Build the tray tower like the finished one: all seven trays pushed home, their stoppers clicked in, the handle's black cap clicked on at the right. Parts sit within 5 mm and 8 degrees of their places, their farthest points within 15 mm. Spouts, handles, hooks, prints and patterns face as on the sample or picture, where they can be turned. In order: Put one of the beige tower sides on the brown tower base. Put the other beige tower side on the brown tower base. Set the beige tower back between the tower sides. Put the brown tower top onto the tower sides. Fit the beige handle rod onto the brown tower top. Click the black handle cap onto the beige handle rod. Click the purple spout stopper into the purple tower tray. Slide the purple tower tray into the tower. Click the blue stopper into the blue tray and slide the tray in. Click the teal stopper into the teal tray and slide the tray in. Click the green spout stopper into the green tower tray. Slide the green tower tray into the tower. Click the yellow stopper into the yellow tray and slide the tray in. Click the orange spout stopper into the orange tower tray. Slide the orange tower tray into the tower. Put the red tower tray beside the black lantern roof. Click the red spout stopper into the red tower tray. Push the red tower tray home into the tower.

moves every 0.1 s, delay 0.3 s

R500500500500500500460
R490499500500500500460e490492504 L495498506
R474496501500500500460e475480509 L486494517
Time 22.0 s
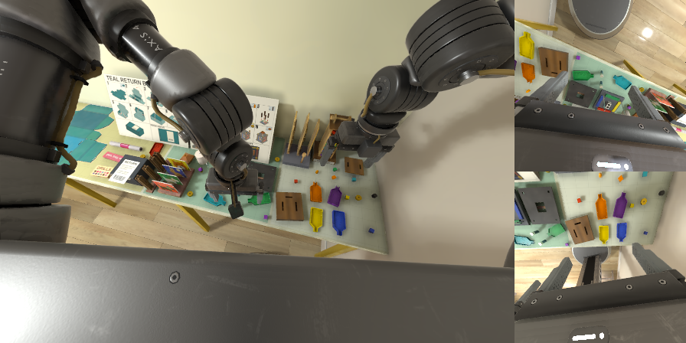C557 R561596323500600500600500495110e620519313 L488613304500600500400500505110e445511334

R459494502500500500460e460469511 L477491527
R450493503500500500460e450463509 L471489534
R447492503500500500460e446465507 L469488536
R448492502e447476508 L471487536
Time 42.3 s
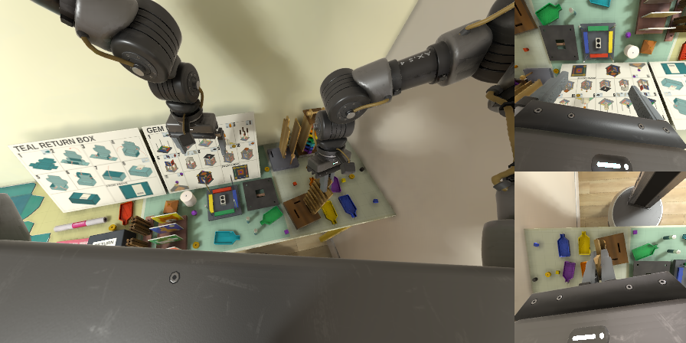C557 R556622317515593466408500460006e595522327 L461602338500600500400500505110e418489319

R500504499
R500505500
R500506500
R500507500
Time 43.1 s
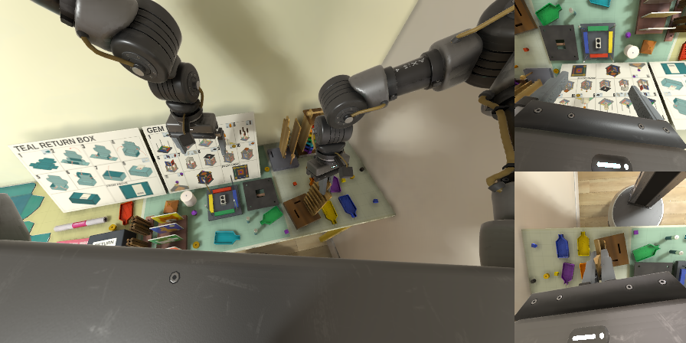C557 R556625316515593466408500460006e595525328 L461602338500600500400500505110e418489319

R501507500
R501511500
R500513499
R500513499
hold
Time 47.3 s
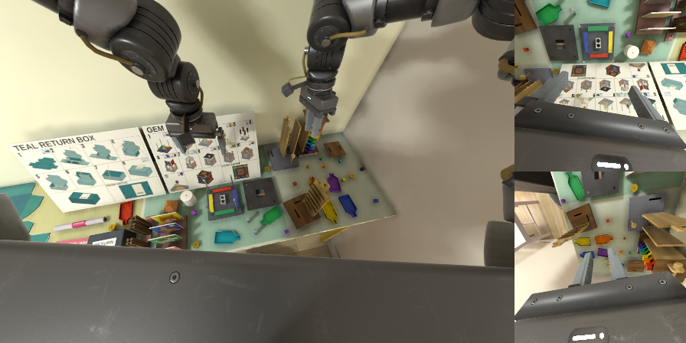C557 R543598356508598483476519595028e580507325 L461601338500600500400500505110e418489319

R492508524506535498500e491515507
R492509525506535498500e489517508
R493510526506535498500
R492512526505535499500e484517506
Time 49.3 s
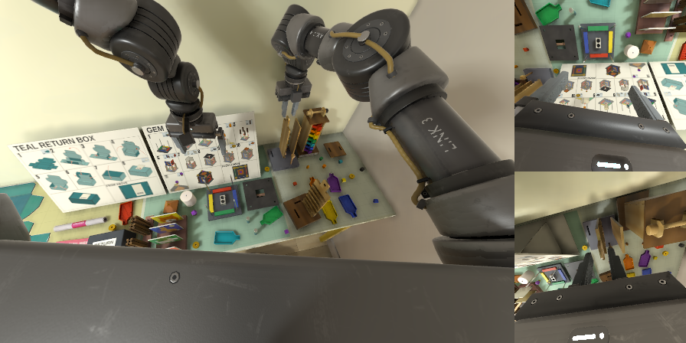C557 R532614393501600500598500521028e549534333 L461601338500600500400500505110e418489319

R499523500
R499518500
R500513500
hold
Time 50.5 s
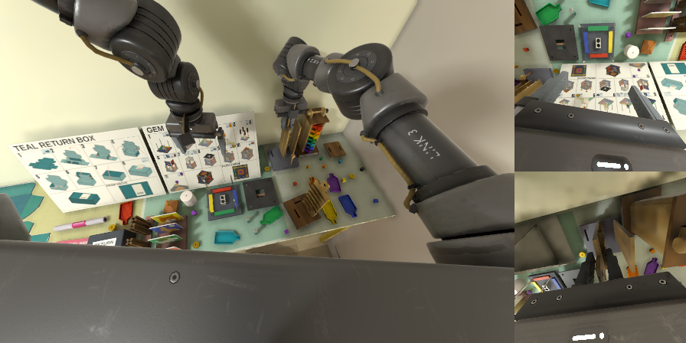C557 R532629393500600501598500522014e551545334 L461601338500600500400500505110e418489319

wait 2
R500490499
R500481498
R500478489
R499481477499500500500
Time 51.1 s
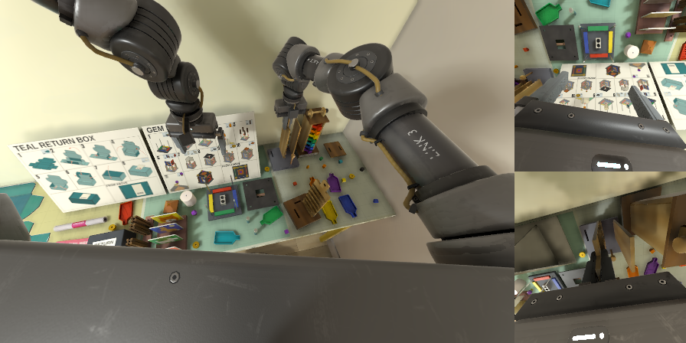C557 R532629393500600501598500521006e550545334 L461601338500600500400500505110e418489319

R499485465e546473500
R499491457e548475497
R498494452e542483496
R497496451e533490496
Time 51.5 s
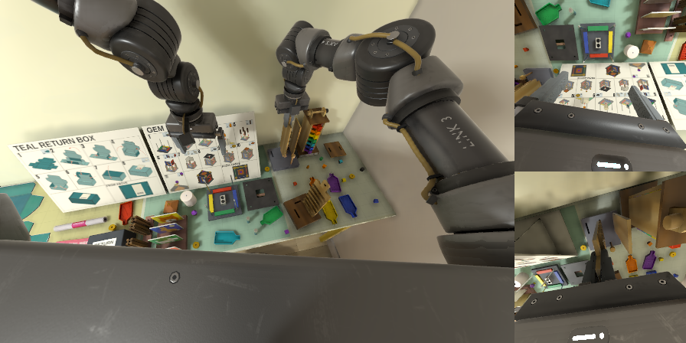C557 R532621387500600501598500521006e559538334 L461601338500600500400500505110e418489319

R497497451e527494496
R497497453e522495496
R498497458e516493496
R499498466e507488496
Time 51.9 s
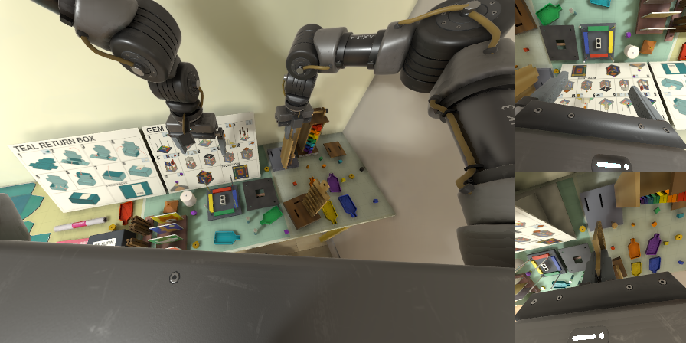C557 R531618367500600501598500522006e576530333 L461601338500600500400500505110e418489319

R499499481e502489497
R500500493e500495499
Re500499500
hold
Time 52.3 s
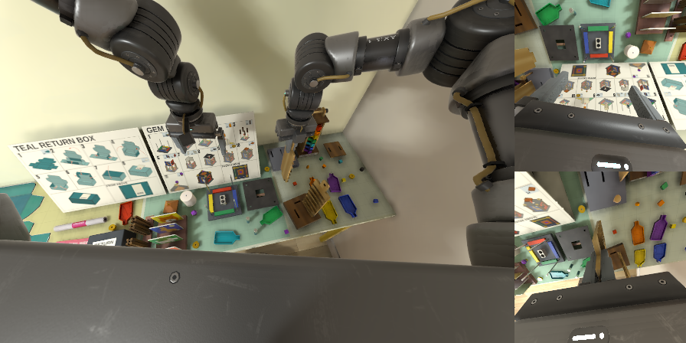C557 R530617351500600501598500522006e583526331 L461601338500600500400500505110e418489319

hold
hold
hold
R500499499
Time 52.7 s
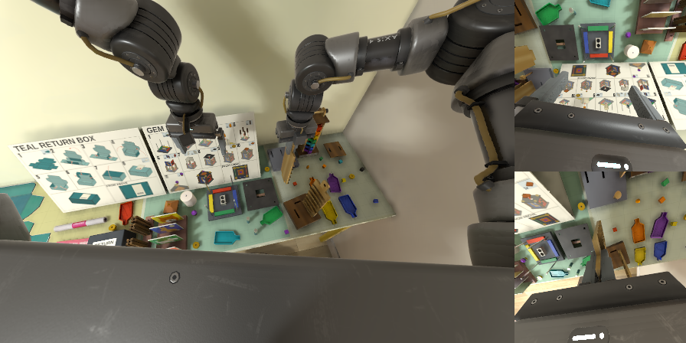C557 R530617351500600500598500522006e583525331 L461602338500600500400500505110e418489319

hold
hold
hold
B500500495
B500500480
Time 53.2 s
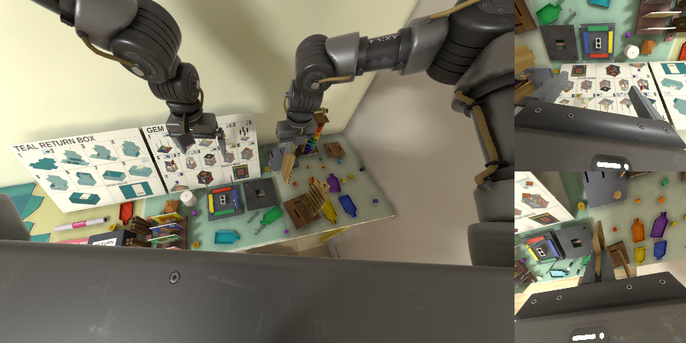C557 R530617351500600500598500522006e583525331 L461601338500600500400500505110e418489319

R501500500 B500500462
L503500500 B500500450
B500500450
R503500499 L503499500 B500500460
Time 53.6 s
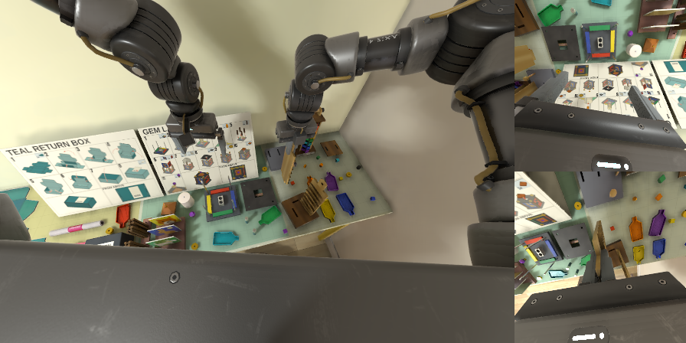C557 R530617351500600500598500522006e582525332 L461602338500600500400500505110e418489318

B500500478
R496499499 L496500499
R494499500 L494500499
hold
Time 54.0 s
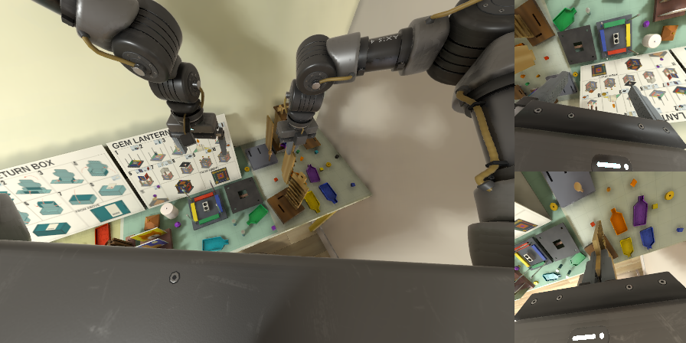C557 R530618350499600500598501521006e581525331 L461601338499600500400499505110e416489318

hold
L503500500
hold
hold
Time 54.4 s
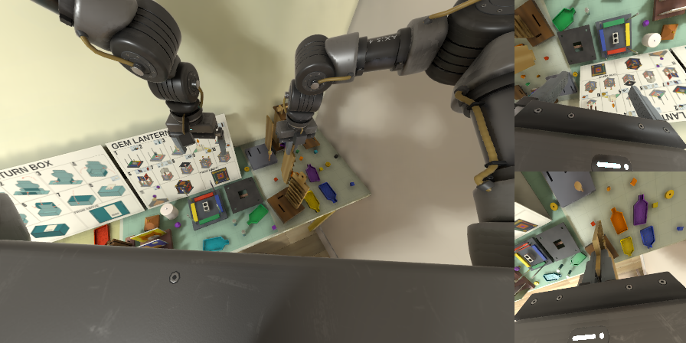C557 R530617351500600500598500522006e584525331 L461601338500600500400500505110e419489319

hold
R486502489500496500500
R474504477500492500500
R468506466500488500500
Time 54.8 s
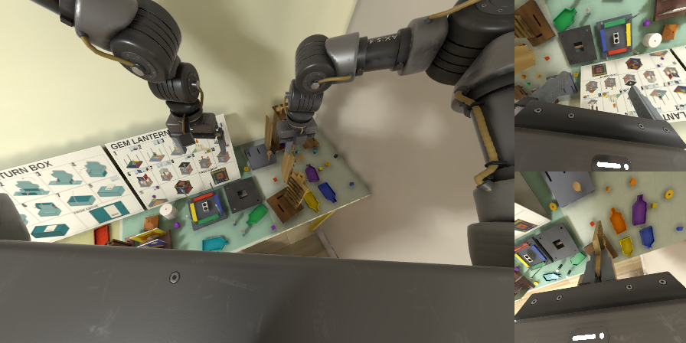C557 R530617351500600500598500522006e583525331 L461601338500600500400500505110e418489319

R471507459500485500500
R490508454500484500500e490501501
R510508452499484500500
R522506457499487500500
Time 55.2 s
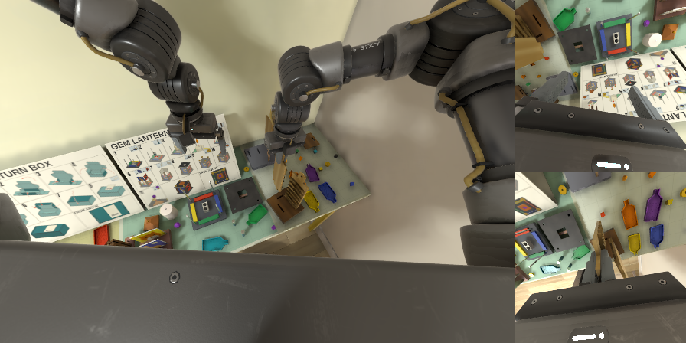C557 R520619340500600500594500534006e576526332 L461601338500600500400500505110e418489319

R523505466499491500500
R515503482499495500500
R505501494
hold
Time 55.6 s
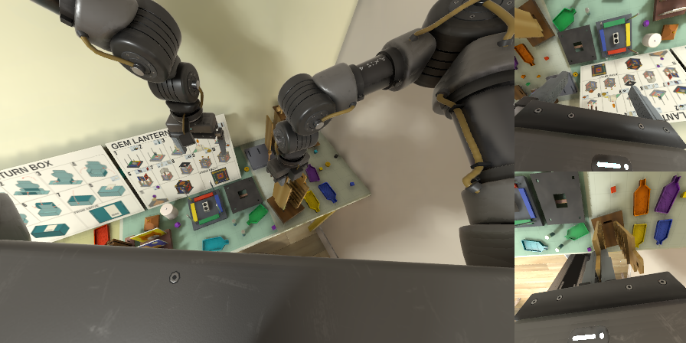C557 R523622321500600500585500553006e576527333 L461601338500600500400500505110e418489319

R498499500
hold
R500502502501500500500
R499504505
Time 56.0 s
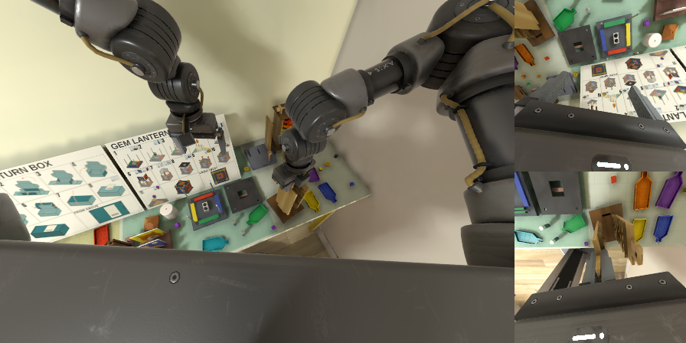C557 R526623318500600499583500556006e579528332 L461602338500600500400500505110e418489319

R499505504
R499505501500501500500
R499505500
R500505500
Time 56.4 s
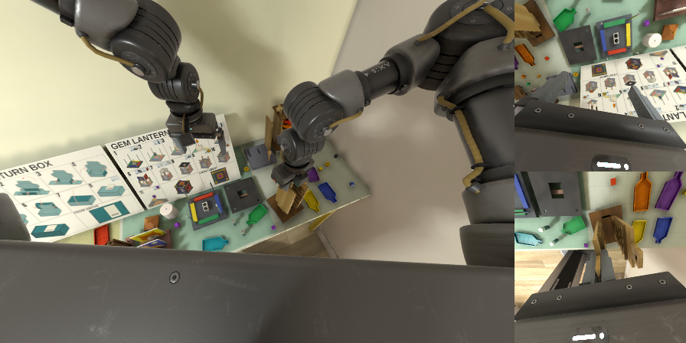C557 R525624320500600500583500556006e578528333 L461601338500600500400500505110e418489319

R500507500
R500509500
hold
hold
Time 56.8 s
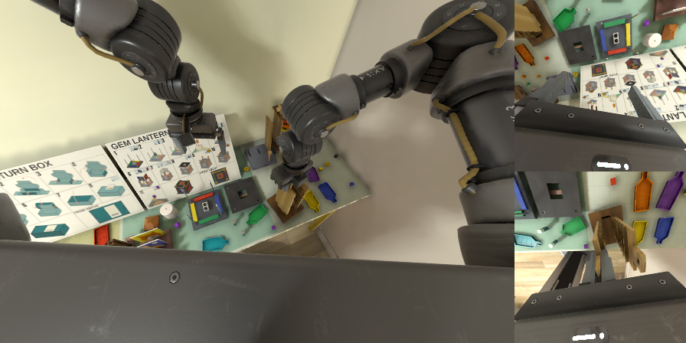C557 R525626320501600500584499555006e578530333 L461601338500600500400500505110e418489319

hold
R501508500
R501511500
R501513500
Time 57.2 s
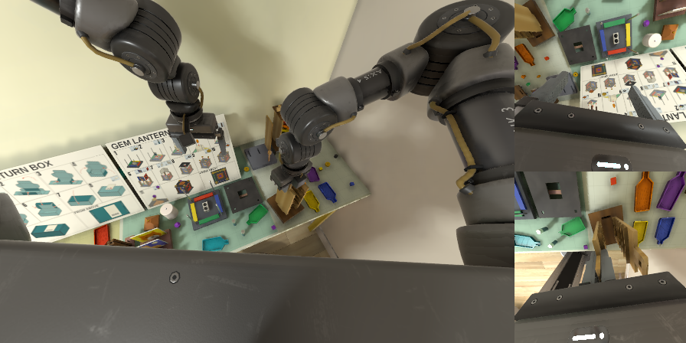C557 R525627320501600500584499555006e578531333 L461602338500600500400500505110e418489319

R500513500
R500510500
hold
hold
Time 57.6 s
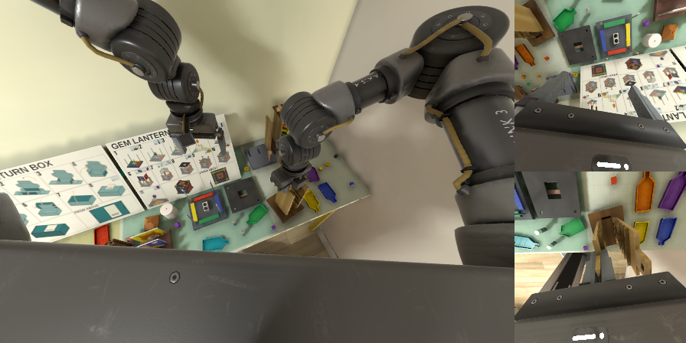C557 R525630320500600500584499555006e578533334 L461601338500600500400500505110e418489319

hold
R501503500
R501500500499500500516
R500499500
R500499500
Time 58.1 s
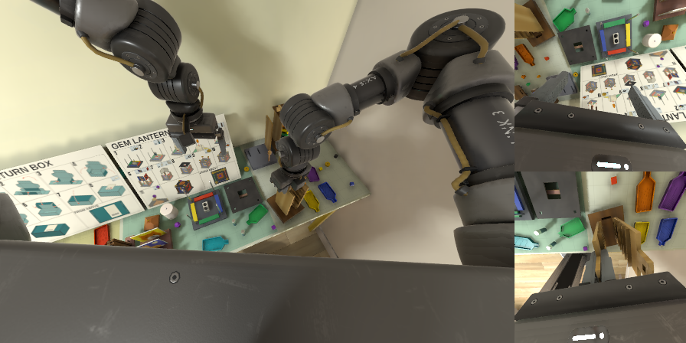C557 R525630320500600501584499555006e577534334 L461601338500600500400500505110e418489320

hold
hold
hold
hold
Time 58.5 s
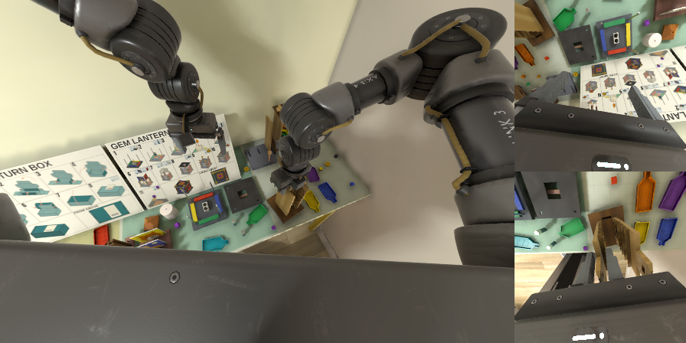C557 R525630320500600500584500555022e577534334 L461601338500600500400500505110e418489319

hold
R500489500
R500477499e502478496
R500472499e502472494
R500472500500500500506
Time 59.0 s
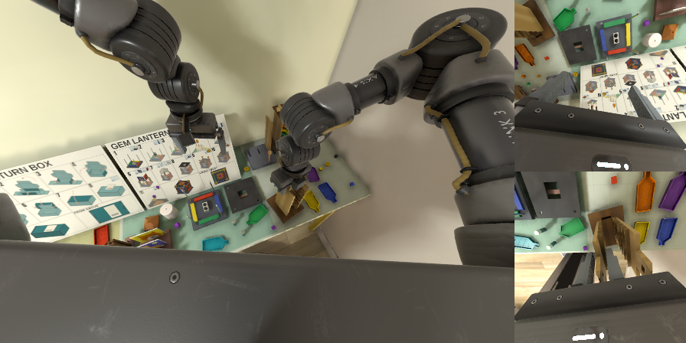C557 R525630320501600500584500555022e577534334 L461601338500600500400500505110e418489319

R499469503
R499469510
R496477528501501501500
R493488545503503501500
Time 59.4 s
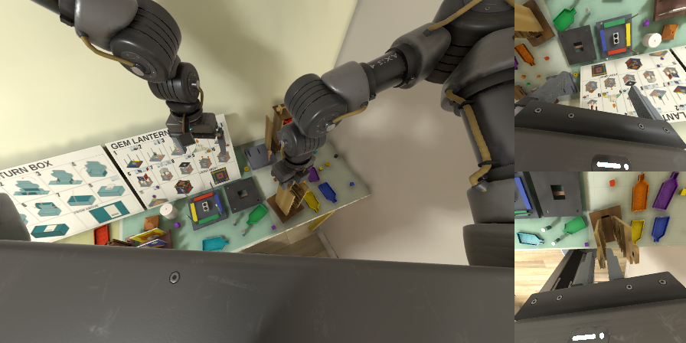C557 R525619320500600500584500555022e579524331 L461601338500600500400500505110e418489319

R492499554504504501500
R492506557504504502500e492508504
R492510557504504502500e490508504
R492509557505504502500
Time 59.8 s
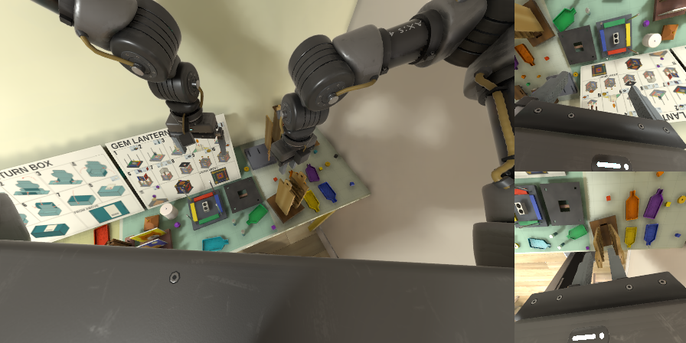C557 R523609334499600503585499553028e580518330 L461601338500600500400500505110e418489319

R492509557505504502500
R492510556506505502500
R492510557506505503500
R492510557505504503500e473516505
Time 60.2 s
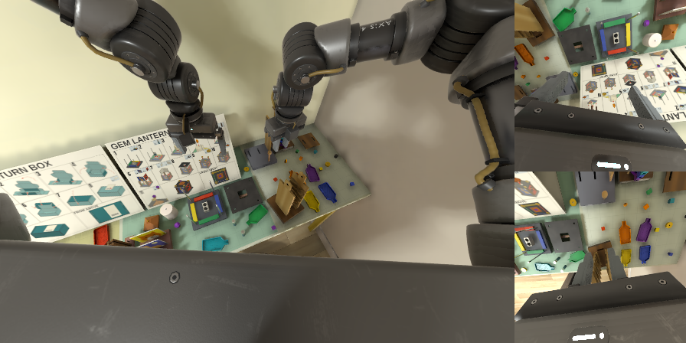C557 R520612358497600508588499548028e574522331 L461601338500600500400500505110e418489319

R492510558505504502500e466515503
R491510556505504502500
R492508549504503501500
R494507540503502501500
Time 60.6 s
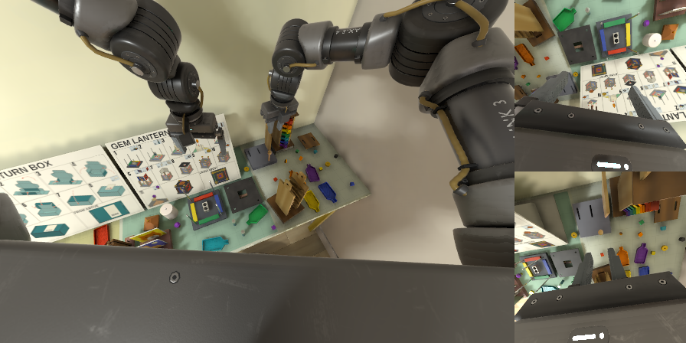C557 R516616382494599514591500542028e563529333 L461601338500600500400500505110e418489319

R496504523
R498502508
R500500501
hold
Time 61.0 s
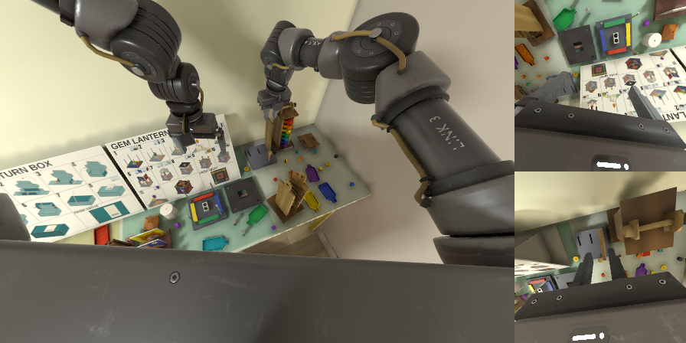C557 R514619399493598518592500538028e549537333 L461601338500600500400500505110e418489319

R500501500
R500509500
R501517499501501500500
R502520499
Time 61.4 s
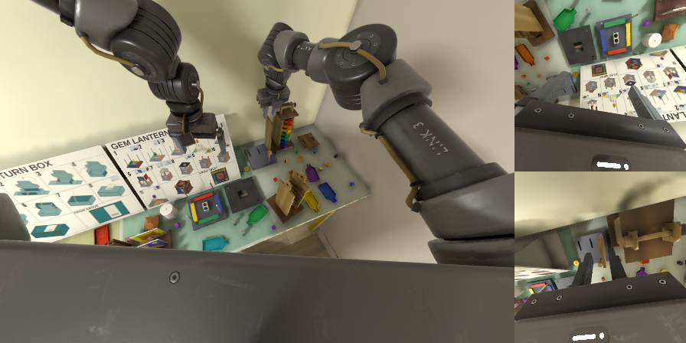C557 R513619401492598519593500538028e546539333 L461601338500600500400500505110e418489319

R501519500
R500514500
R499511499
R500506500
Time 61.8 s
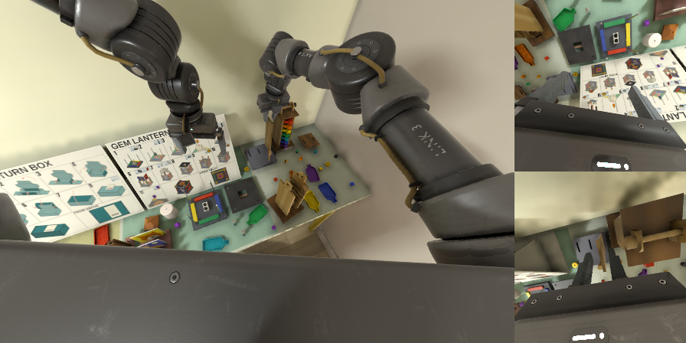C557 R514626401493598520593499537028e547543333 L461601338500600500400500505110e418489319

hold
hold
R500500500500500500472
hold
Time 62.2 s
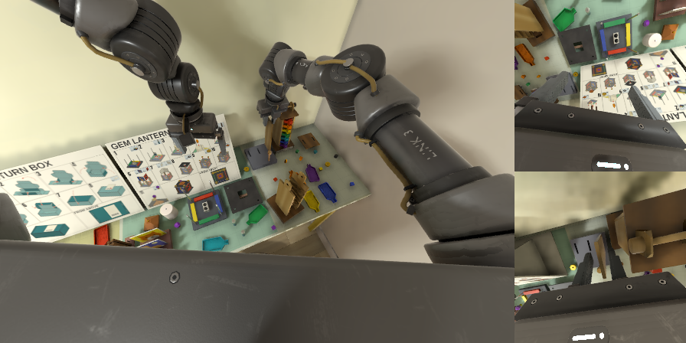C557 R514630401493598520593499537028e547546333 L461601338500600500400500505110e418489319

hold
hold
hold
hold
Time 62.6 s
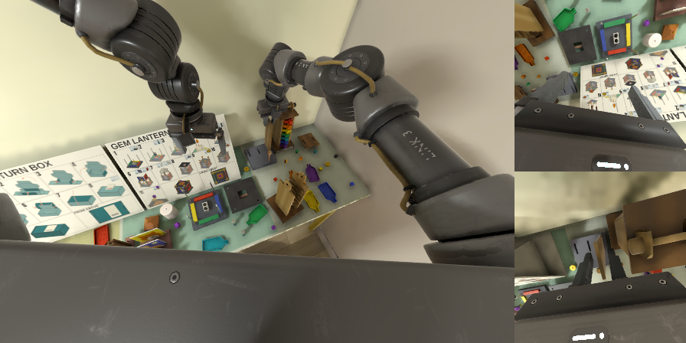C557 R514630401493598520593499537021e546546333 L461601338500600500400500505110e418489319

hold
hold
R500489499
R502478497500498500500
R509473487499492500500
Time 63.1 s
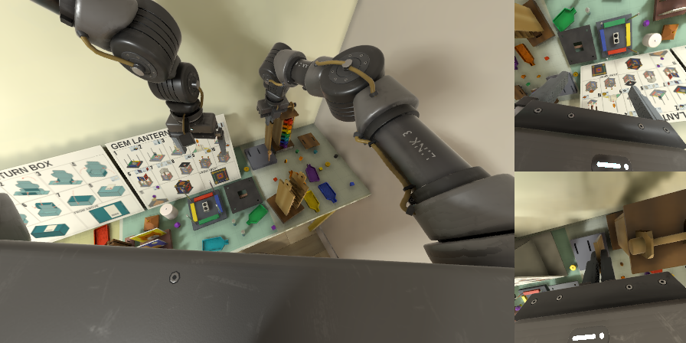C557 R514630401493598520593499537005e546546333 L461601338500600500400500505110e418489319

R517476475499484500500e549466503
R523480465500476501500e563465500
R526485458500470501500e563468495
R526488457499467500500
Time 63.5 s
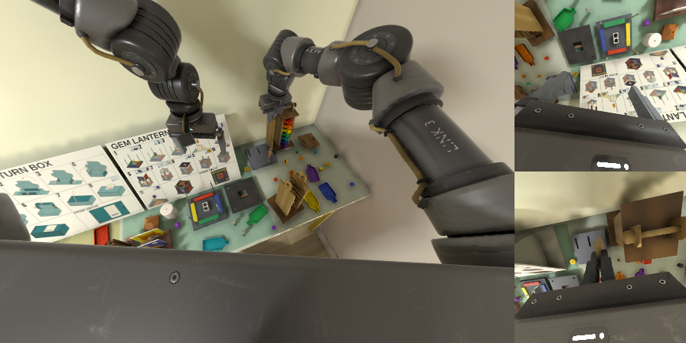C557 R516622398491598519590499544005e553539334 L461602338500600500400500505110e418489319

R523490458499465500500
R517493459499465500500
R513497459499465500500
R508501458499465499500
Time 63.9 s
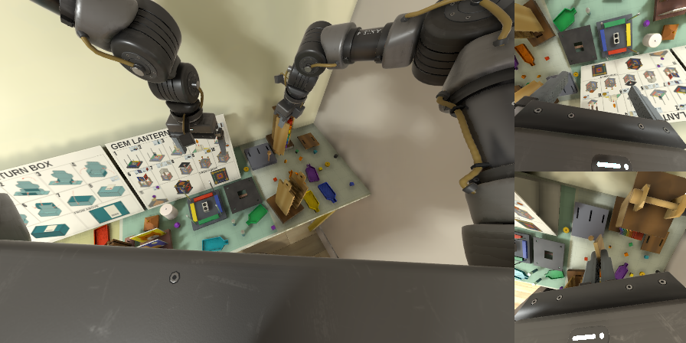C557 R527615379483598513557499582005e582524331 L461602338500600500400500505110e418489319

R503505457499465499500e511490494
R497508457499466500500e504492496
R491511456499466500500
R488513455500466500500
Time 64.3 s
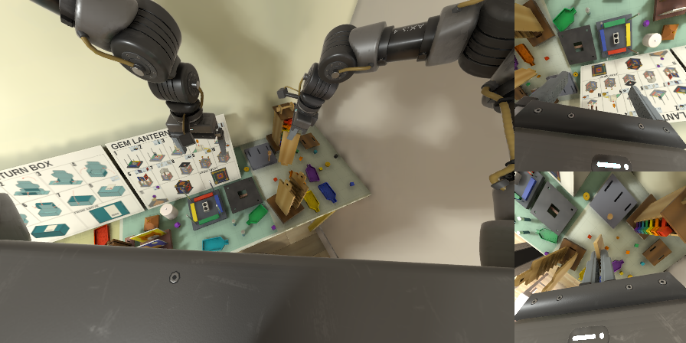C557 R531615364480598504516499599005e590520328 L461602338500600500400500505110e418489319

R487513454500467500500
R489512457500474500500
R491510465500481500500e488500503
R495506479499489500500
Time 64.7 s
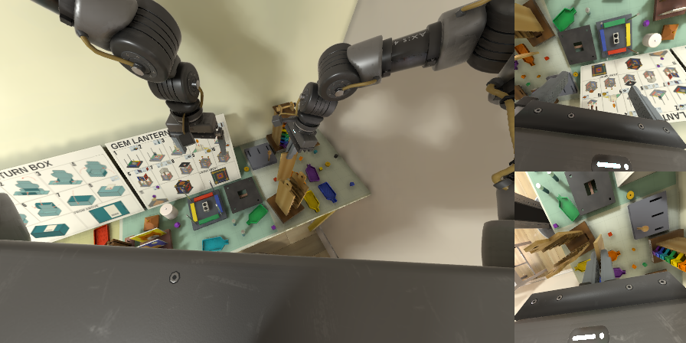C557 R528620345480598494466499594005e591518327 L461601338500600500400500505110e418489319

hold
hold
hold
hold
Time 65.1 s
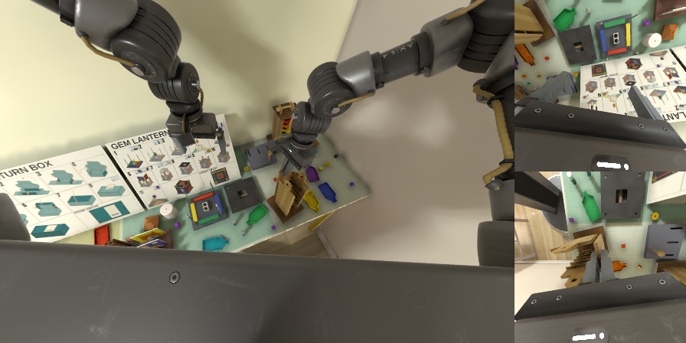C557 R524623333483598489445500583005e586519329 L461601338500600500400500505110e418489319

R501501496
R502503493
R502504494
R501505498
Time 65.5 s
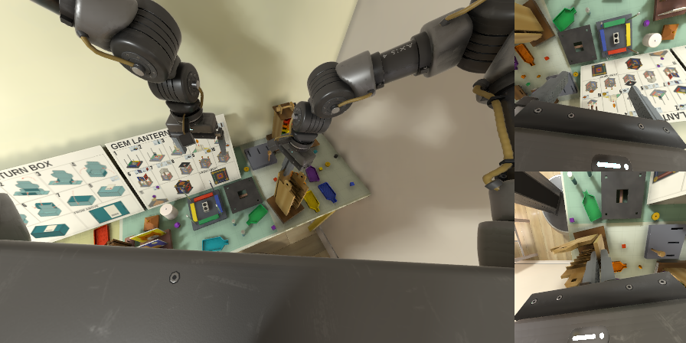C557 R524623333483598488445500583005e586519329 L461602338500600500400500505110e418489319

R500506500
R500506500
R500506500
R500507499
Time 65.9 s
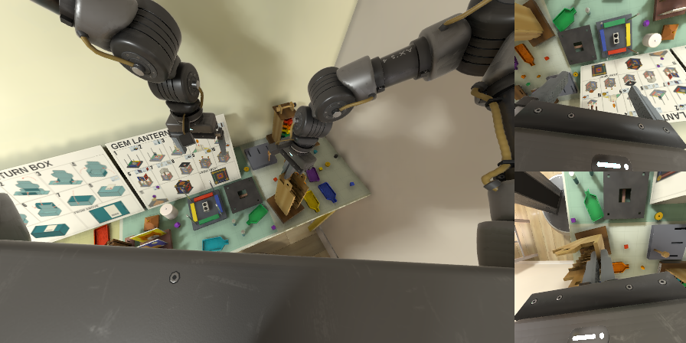C557 R525625331483598488445500584005e587520329 L461601338500600500400500505110e418489319

R500507500
R501505500500500500500
R501505500
hold
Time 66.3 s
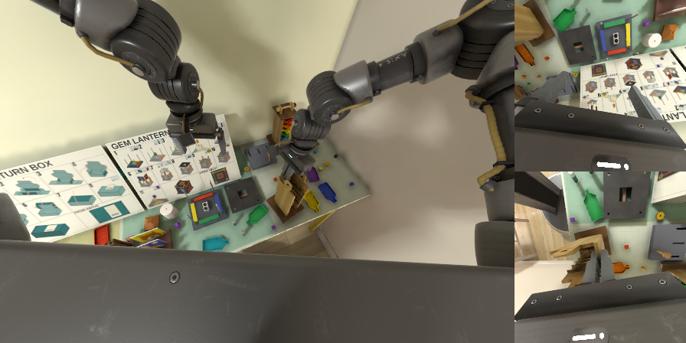C557 R525627331483598489445500583005e586522330 L461601338500600500400500505110e418489319

R500505500
R500508500
R500511500
R501514500
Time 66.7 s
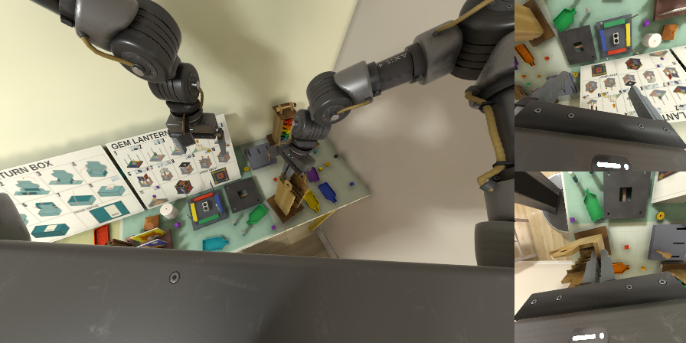C557 R525627331483598489445500583005e587522330 L461602338500600500400500505110e418489319

R501514500
R501511500
hold
hold
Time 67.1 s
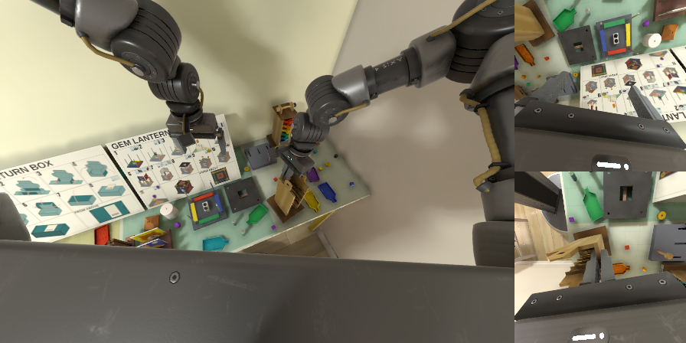C557 R525630331483598489445500583005e586524331 L461601338500600500400500505110e418489319

R500503500
R500500500500500500517
R500499500
hold
hold
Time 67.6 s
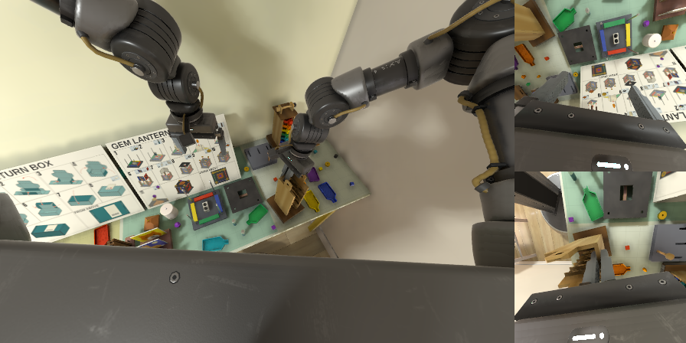C557 R525630331483598489445500583005e586525331 L461601338500600500400500505110e418489319

hold
hold
hold
hold
